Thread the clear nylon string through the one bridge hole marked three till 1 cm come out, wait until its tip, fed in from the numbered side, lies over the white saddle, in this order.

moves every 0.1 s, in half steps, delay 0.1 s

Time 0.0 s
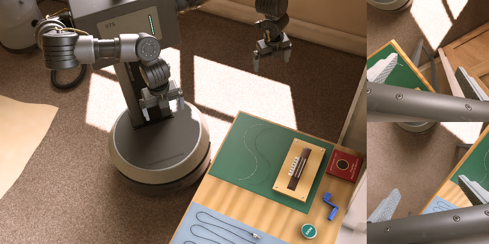C557 R447814464500600500595500530110e385730465 L543837526500600500595500530110e561743579

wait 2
L501500502
L504502505498498501500
L506504506499498503500
L508508510497498503500e504512524
L510510511496498506500e503514528
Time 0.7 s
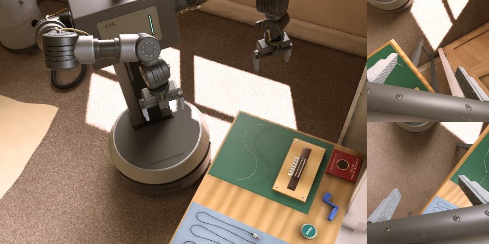C557 R447814464500600500595500530110e385730465 L543837527499600499595501531110e561745581

L509512514496496506500e506522536
L509516514494496506500e509532537
L507522514494498508500e509536539
L505526515492498509500e508540542
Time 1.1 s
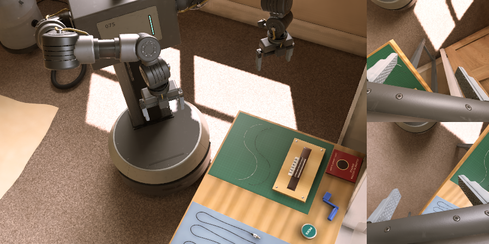C557 R447814464500600500595500530110e385731465 L545840529496600496594505533110e562749587

L500532513493500511500e512552540
L494536508492500513500e511558538
L489540504491504516500e509562533
L483544500491506516500e510568528
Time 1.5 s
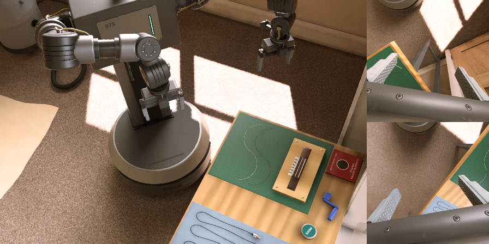C557 R447814464500600500595500530110e385730465 L545846531488599491594514532110e564758595

L474548492489510517500e510578516
L465552484489512517500e511584507
L457552474489516517500e514584497
L450550466489520517500e511582482
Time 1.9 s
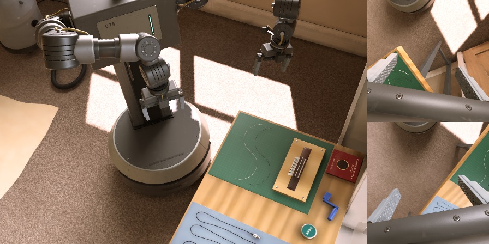C557 R447814464500600500595500530110e385730465 L541855530477596485593527526110e566772599

L442548461488524515500e509582471
L436546456487528513500e509580459
L433540451487532511500e507566447
L431534446488536508500e506558430
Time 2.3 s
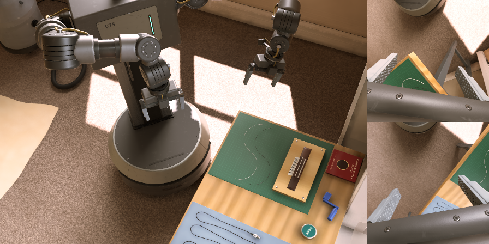C557 R447814464500600500595500530110e385730465 L531864523465592482592537509110e568788594

L431530446487538506500e504546418
L433524445489540504500e502534413
L439518447489542499500e499520405
L445514449490544495500e496512402
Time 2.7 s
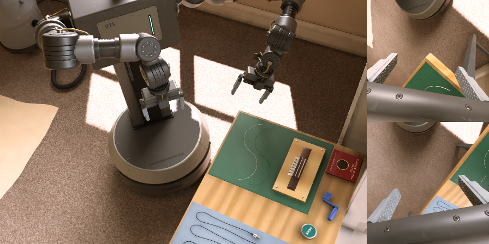C557 R447814464500600500595500530110e385730465 L518870513456589485589541483110e569798579

L452510453490544491500e493498399
L462506456490544489500e490484404
L473502458490542484500e488474409
L483500463492542482500e485464412
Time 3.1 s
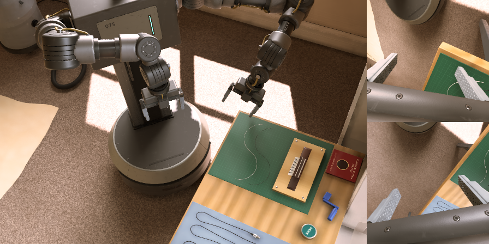C557 R447814464500600500595500530110e385730465 L508873503457590492582535455110e568798560

L495498466493540479500e483452413
L506494468495536479500e481446420
L515490470496534476500e478440429
L523484473496532476500e479438439
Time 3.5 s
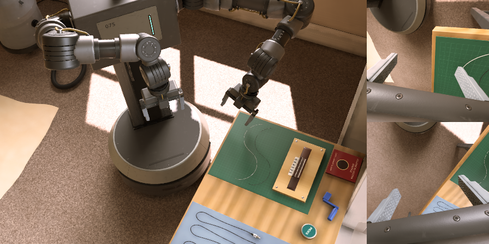C557 R447814464500600500595500530110e385731465 L507873496467595498571523433110e565790544

L528484476496528476500e478438448
L533482478496524476500e477444457
L533482478497520478500e476446462
L534482482497518478500e479450469
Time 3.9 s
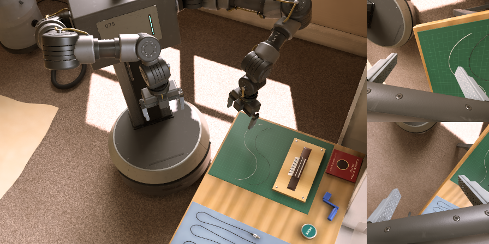C557 R447814464500600500595500530110e385730465 L512869491482598500559511420110e561778534

L532480483498516482500e481454475
L530484488499512484500e483458481
L522486490500510487500e487466486
L517488494501506489500e490478489
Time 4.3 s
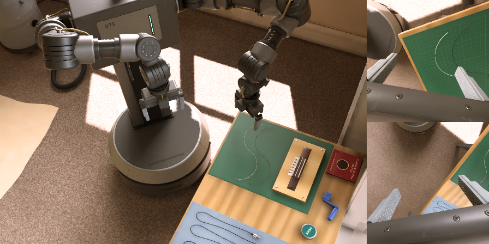C557 R447814464500600500595500530110e385730465 L518866488495600500551503414110e557770529

L511492496500504494500e494486494
L506496498
hold
hold
